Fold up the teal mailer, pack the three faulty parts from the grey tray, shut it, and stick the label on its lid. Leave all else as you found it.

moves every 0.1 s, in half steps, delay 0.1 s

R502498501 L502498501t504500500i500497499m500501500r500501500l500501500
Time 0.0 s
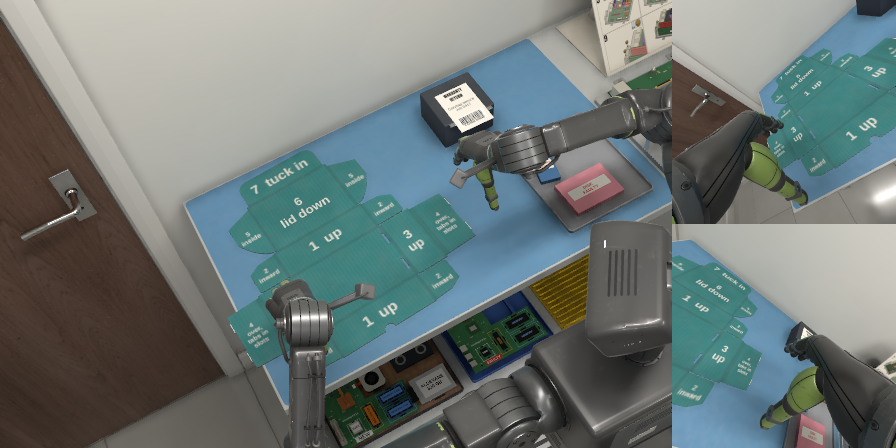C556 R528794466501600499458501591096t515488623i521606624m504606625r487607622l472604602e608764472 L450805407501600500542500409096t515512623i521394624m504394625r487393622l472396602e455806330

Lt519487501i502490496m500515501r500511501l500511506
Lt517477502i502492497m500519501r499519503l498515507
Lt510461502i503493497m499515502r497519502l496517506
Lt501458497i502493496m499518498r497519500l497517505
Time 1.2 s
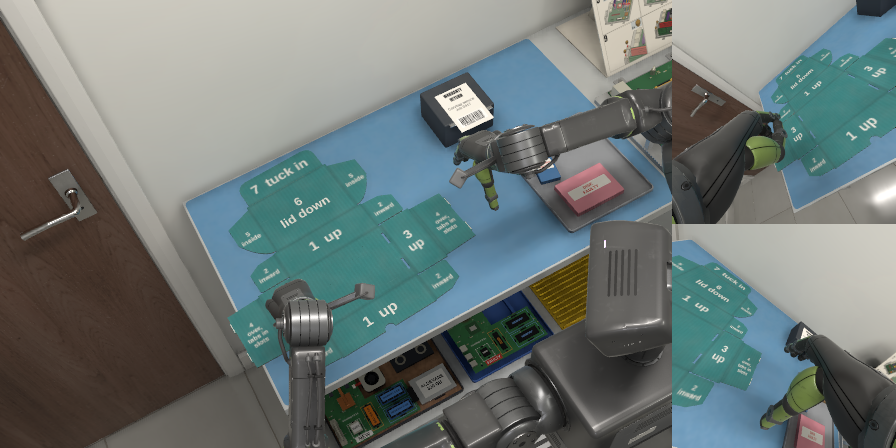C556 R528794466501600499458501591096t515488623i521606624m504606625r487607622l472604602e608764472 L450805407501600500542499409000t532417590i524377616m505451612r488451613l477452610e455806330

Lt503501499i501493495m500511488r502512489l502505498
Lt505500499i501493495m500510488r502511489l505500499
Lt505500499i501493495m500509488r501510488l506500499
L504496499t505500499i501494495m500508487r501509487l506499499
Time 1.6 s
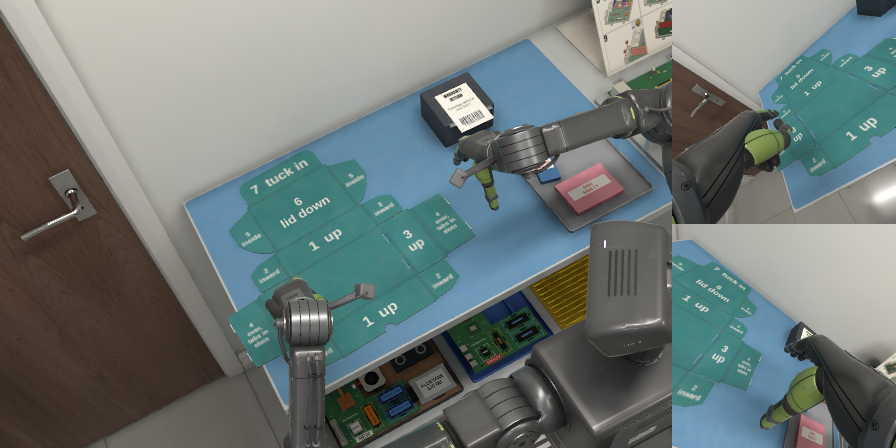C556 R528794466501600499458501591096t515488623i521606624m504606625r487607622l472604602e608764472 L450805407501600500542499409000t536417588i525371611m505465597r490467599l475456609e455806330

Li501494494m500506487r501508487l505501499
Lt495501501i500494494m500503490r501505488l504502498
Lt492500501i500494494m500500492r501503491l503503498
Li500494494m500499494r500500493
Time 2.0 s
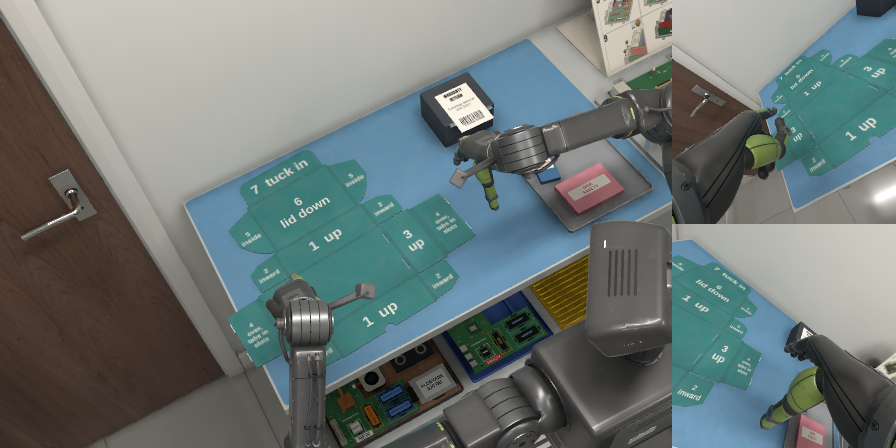C556 R528794466501600499458501591096t515488623i521606624m504606625r487607622l472604602e608764472 L450805407501600500542499409000t538418588i526367608m505472583r492476585l478458607e455806330

Rt501500500i500501500 Li501494494m500498495r500499494l503502498
Rt520512503i501507497m500504500r500501500 Li501494494m500498495r500499495l503502498
Rt550542495i502517492m500514497r499509497l499502499 Li501494493m500497495r500498495l503502498
Rt558571477i504532479m500534488r498516493l495508495 Li501495493m500497495r500498495l503502497
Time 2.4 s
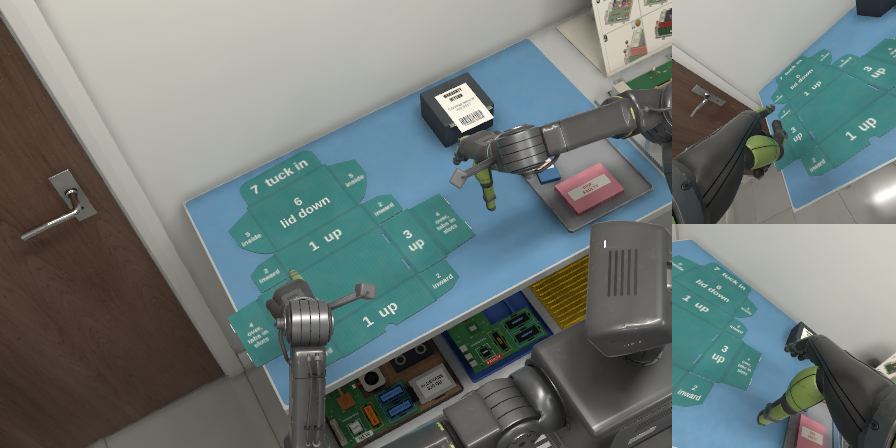C556 R528794467501600499458501591096t527494625i522608623m504609625r487608622l472604602e608764472 L450805407501600500542499409000t531417589i526360602m505469575r492475576l479461605e455806330

Rt534588458i505530478m500534485r496530483l491514489 Li501495494m500497496r500498495l503502497
Rt494578456m501528482r497523485l491515486 Li501495493m500497496r500498495l503503497
Rm501514487r497519484l493509490 Li500496495m500497496r500497496l504503496
Rt482519490i500502498m500506494l497504495 Lm500497496r499497496l504503496
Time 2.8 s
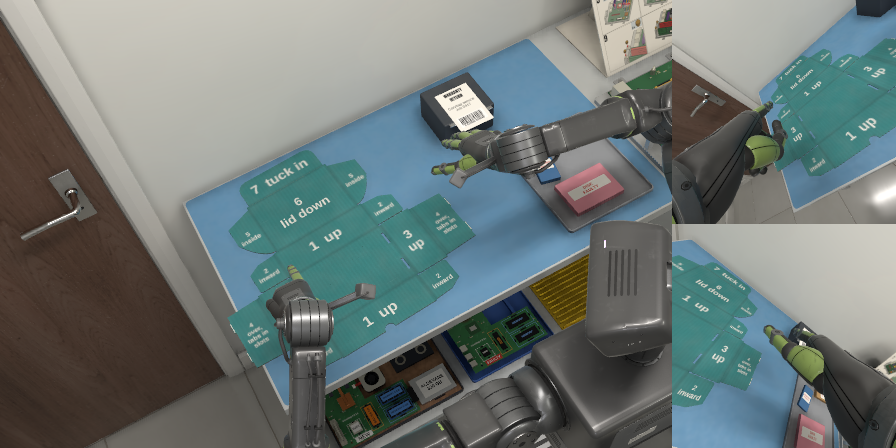C556 R528794467501600499458501591044t577583585i526639602m504645610r484635607l464617593e608764472 L450805407501600500542499409000t531417589i527356597m505466570r492473570l479464602e455806330

Rt492502502i500496503m500490508r499503497 Lm500496496r499497496l503501497
Rt494492511i501486512m500445523r501469519l500491506 Li500499499m500496497r499497496l503501496
Rt488485516i502476517m501400499r505416513l506452514 Lr500497496l503501496
Rt480481514i503480513m501407455r507399471l515423489 Lr500496496l502501496
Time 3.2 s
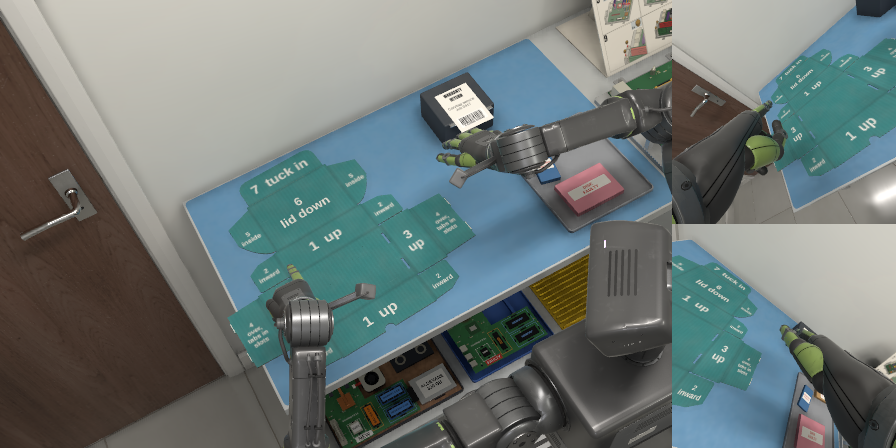C556 R528794467501600499458501591011t555597583i527632609m505615624r483624613l462612596e608764472 L450805407501600500542499409000t531417589i527355595m505460564r491468564l484468596e455806330

Rt480485510m499447442r506431443l515434458 Lr500496497l502501496
Rt486493503i500492504l514470453 Lr499496497l502501496
Rt495497500i499494503l504497472 Ll502501496
Rt499497499m500500494 Ll501501495
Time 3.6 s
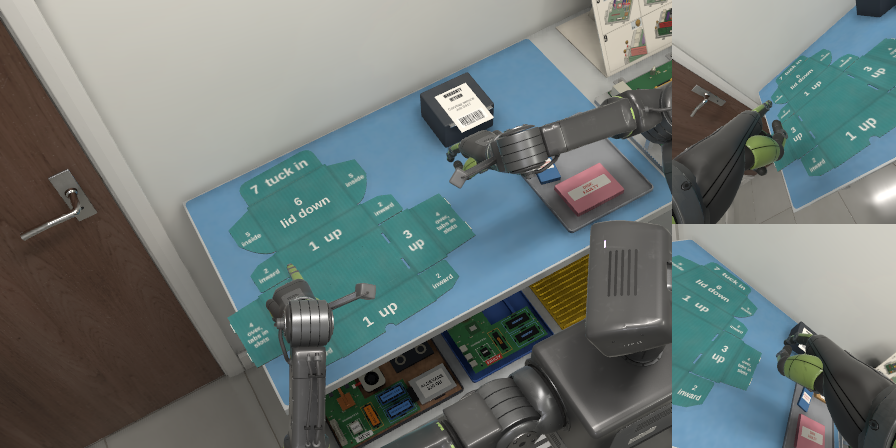C556 R528794466501600499458501591000t533581595i529613620m505540569r490537565l478537561e608764472 L450805407501600500542499409000t531417589i527355595m505460564r490463559l486470591e455806330

Rt500497500i500498501r500501495l500501496 L502496501l501501496
R503490499m500501497e498490499 L502488501l501501495e500492500
R503474499e498476499 L502474501l500501495e500478500
R502458501e498462499 L502458501l500501495e500464500
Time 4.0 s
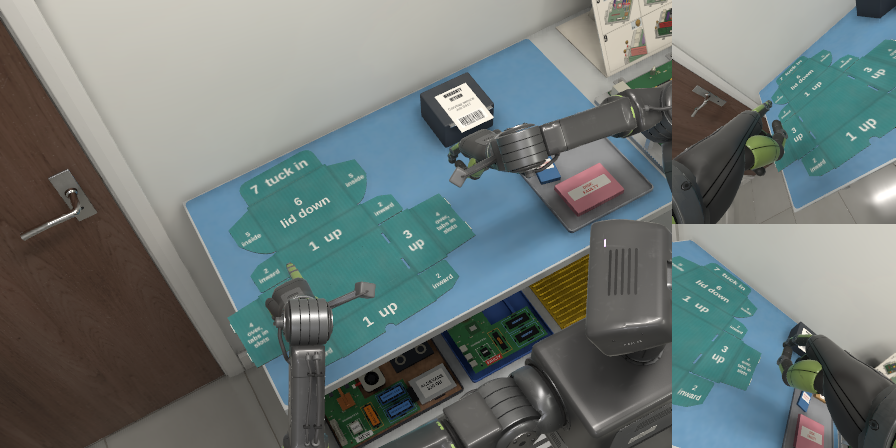C556 R528793466501600499458501591000t533578594i529610621m505540565r490537560l478538555e608763472 L450804407501600500542499409000t531417589i527355595m505460564r490462559l487471586e455805330

R502450501e499454497 L504448499l500501495e500454500
R503448499e497454497 L504446499l500501495e500452500
R503454499e499458497 L502452501l500501495e500456500
R502460501e498460499 L502458501l500501495e500462500
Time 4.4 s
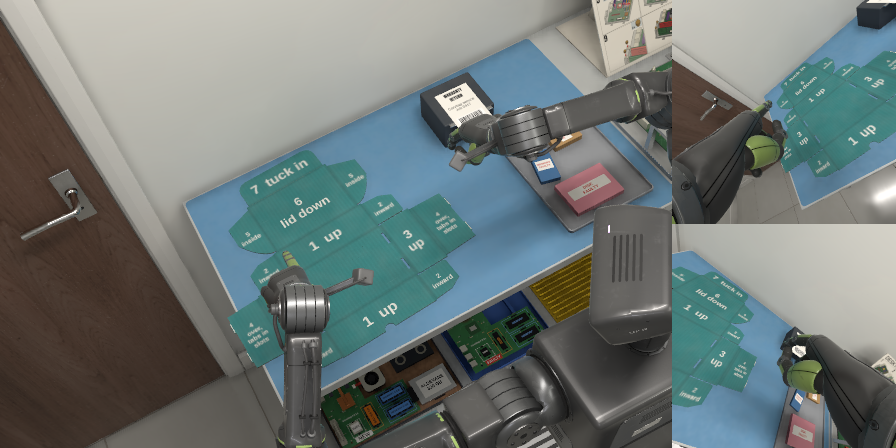C556 R528782466501600499458501591000t533578595i529610621m505540564r490537559l478538555e608754472 L450792407501600500542499409000t531417589i527355595m505460564r490462558l485472580e455795330

R504460501e498460499 L502460501l500501495e500464500
R504458501e498460499 L503458499l500500495e500464500
R503460499e498460499 L503460499l501500495e500464500
R503466499e497462501 L504466499l501499495e501468498
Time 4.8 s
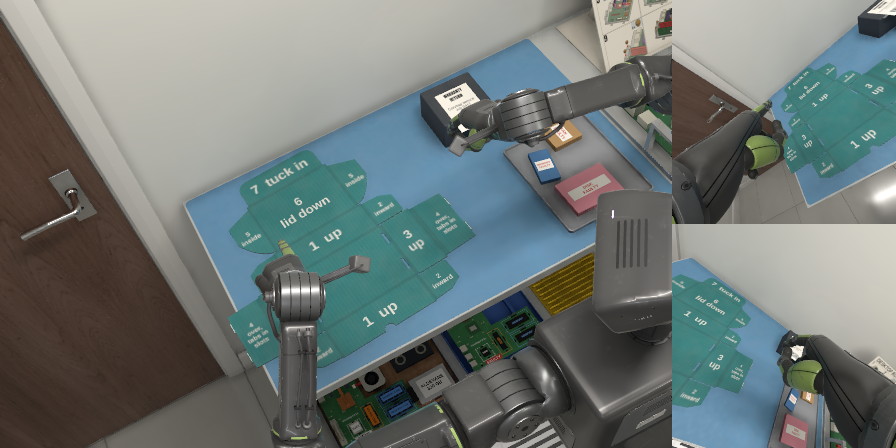C556 R528773467501600499458501591000t533578595i529610621m505540564r490537559l478538555e608745472 L450783407501600500542499409000t531417589i527355595m505460564r490462558l483473575e455786330

R503478499e499472504 L502476501l501499495e501478498
L502490501l501499496
Ll501499496
Ll500498496
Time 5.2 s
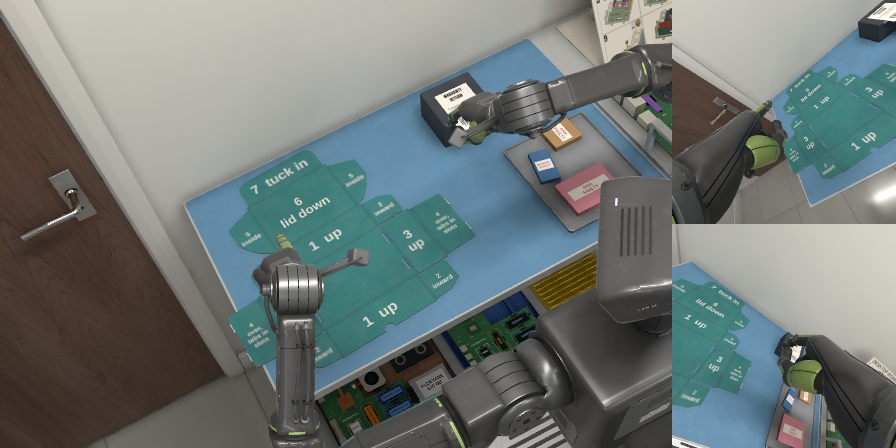C556 R528770466501600499458501591000t533578595i529610621m505540564r490537559l478538555e608739472 L450780407501600500542499409000t531417589i527355595m505460564r490462558l483472569e455781330

Ll500498496
Ll500498496
Ll500498496 B499501499
Ll500498496 B495507496
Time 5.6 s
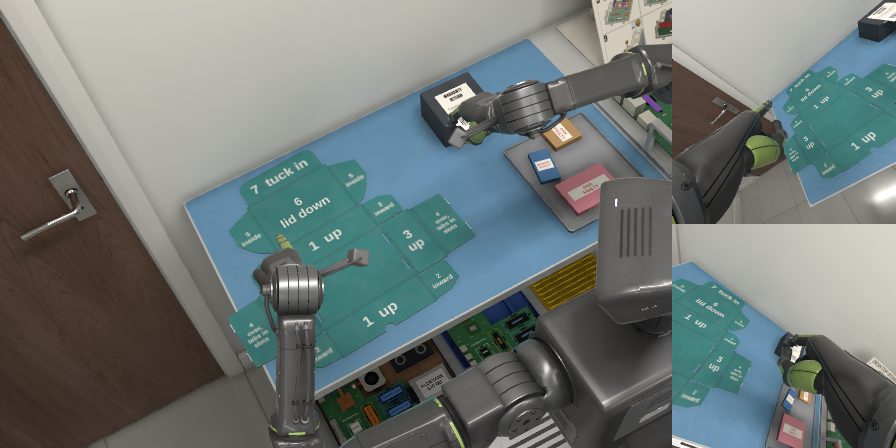C556 R528770466501600499458501591000t533578595i529610621m505540564r490537559l478538555e608739472 L450780407501600500542499409000t531417589i527355595m505460564r490462558l482470565e455781330

Ll500498496 B489516492
Ll500498496 B482525487
Ll500497497 B475533483
Ll500497497 B470540480
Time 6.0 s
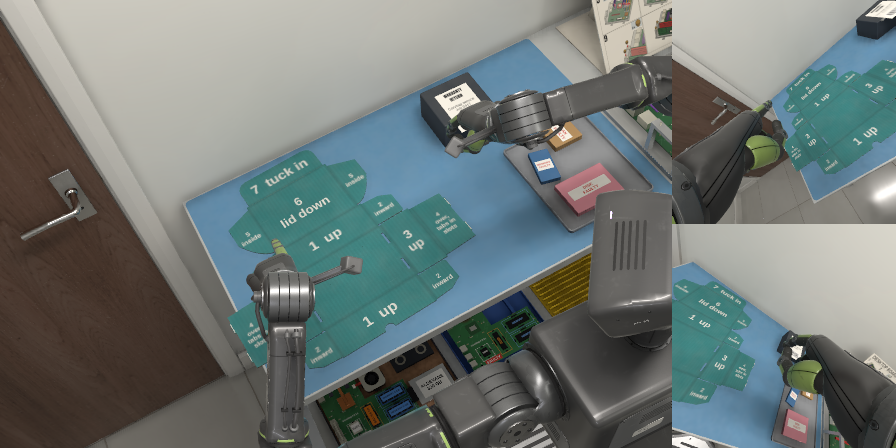C556 R527770462501600499460501592000t533578595i529610621m505540564r490537559l478538555e606739465 L448780405501600499540499408000t531417589i527355595m505460564r490462558l481468560e450781326

Ll500497497 B467546477
Ll499497497 B465550474
Ll499497497 B463553473
B462553473
